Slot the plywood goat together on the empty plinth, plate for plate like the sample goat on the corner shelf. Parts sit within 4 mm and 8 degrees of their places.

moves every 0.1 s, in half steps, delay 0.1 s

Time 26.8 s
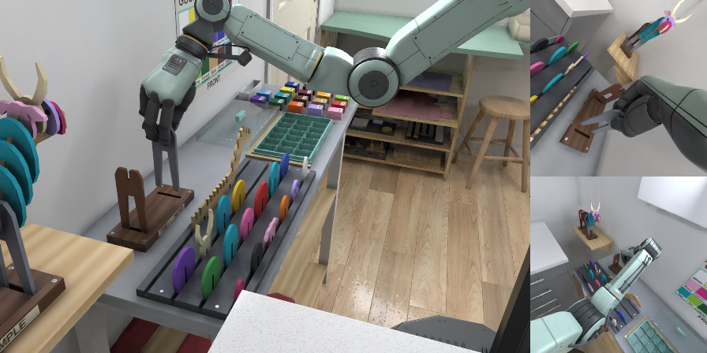C530 R451604476474596506462495408001t520546648i530567650m508567649r487552567e554575488

R501530512
R501514503500500500500
hold
hold
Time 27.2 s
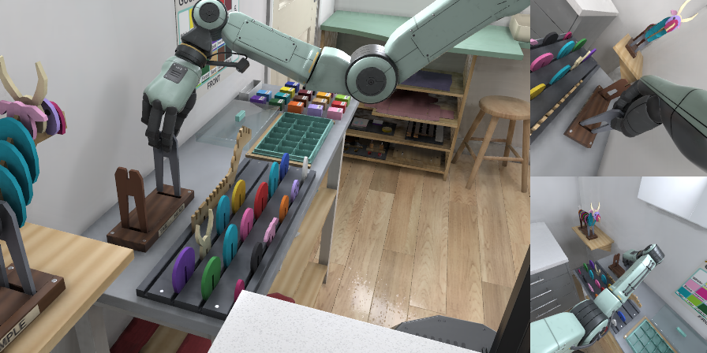C530 R451609478474596505465495406001t520546648i530567650m508567649r487552567e553574490

hold
R498500504498498499500
R499500506496496500500
R500500504
R500502500
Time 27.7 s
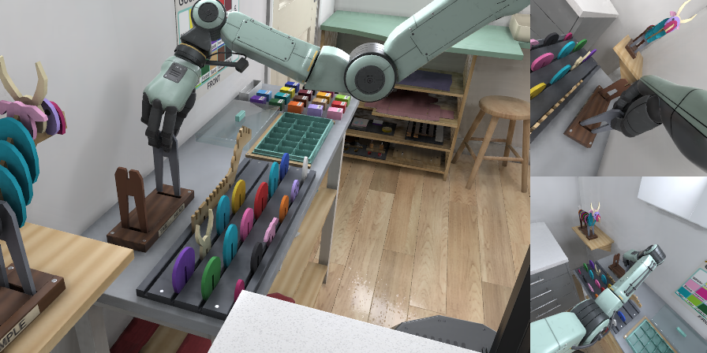C530 R451609479474597503466494406001t520546648i530567650m508567649r487552567e553574491

R500508500
R501514498
R500518500
R500516500
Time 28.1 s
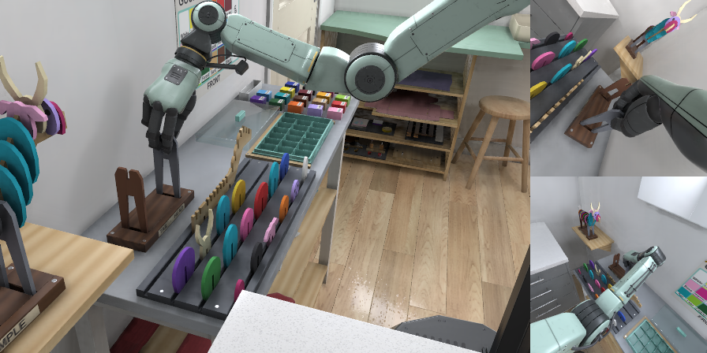C530 R451611479474597502467493406001t520546648i530567650m508567649r487552567e553574491

R500510500
hold
hold
Rt500504499i500497499m500498499
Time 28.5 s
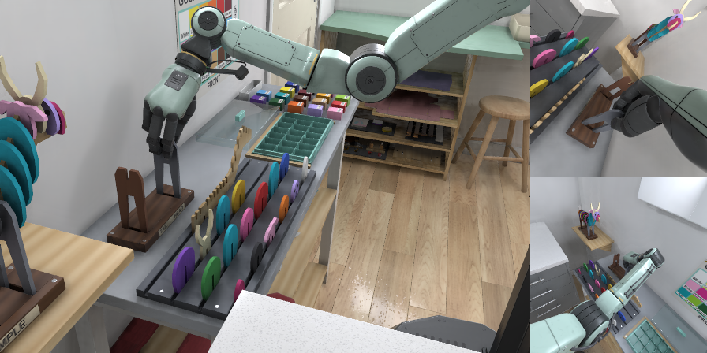C530 R451613479474597502467493406001t520546648i530567650m508567649r487552567e554574491

Rt501500500i500499500m500499500
Rt500499500i500501500m500501500
hold
Rt500500499i500502500m500502500
Rt500499500
Rt500496500i500504500m500504500
Rt500496500r500500501
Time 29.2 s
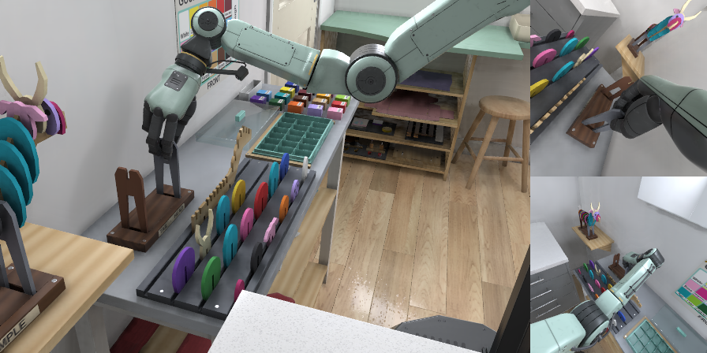C530 R451613479474597502467493406006t520544648i531569650m508570650r487552567e554575491

Rt500496500r500498505
Rr500499506
R500486500i500501500r500499506
R500464500r500499506
